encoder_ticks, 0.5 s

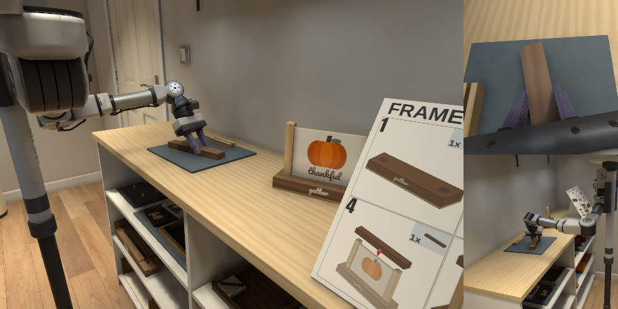R joints -112 72 86 100 76 82 67, 565 345 24, 34 -46 -82, -80 -60 0, 38. Torso joints 669. Base. Camera 395 -586 327, 27 91 -32, 96 -28 0
778,2864,3031,3183,2907,2983,2813,38,669,0,0,2048

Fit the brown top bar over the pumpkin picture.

802,2912,2980,3221,2863,2998,2739,28,669,0,0,2048
